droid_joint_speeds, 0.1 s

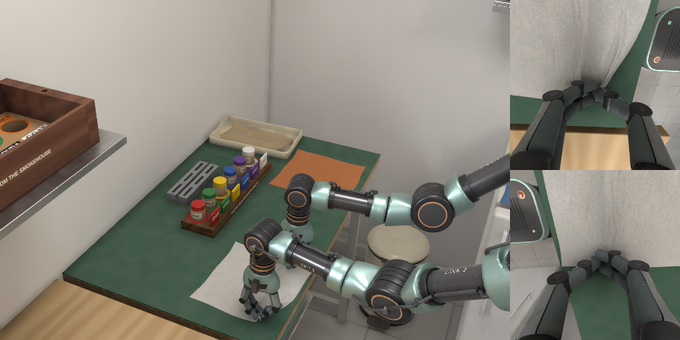R joints 41 -15 50 -11 -91 10, 613 -98 16, 2 0 -100, 100 -1 2, 0, tips 0 -1 144, 12 8 146, -12 13 146. L joints 41 -14 50 -10 -90 9, 616 106 16, 2 0 -100, -100 0 -2, 0, tips 0 7 142, 12 -4 144, -12 -6 144. Torso joints 757. Base. Camera 182 1077 1106, 36 -76 -54, -90 -44 2

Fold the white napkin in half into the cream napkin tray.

[0.00, 0.00, 0.00, 0.00, 0.00, 0.00, 1.00, 0.000, 0.000, 0.000, 0.000, 0.000, 0.000, 0.000, -0.012, 0.004, 0.00, 0.00, 0.00, 0.00, 0.00, 0.00, 1.00, 0.000, 0.000, 0.000, 0.000, 0.000, 0.000, 0.000, 0.000, 0.000, 0.000, 0.000, 0.000, 0.00]
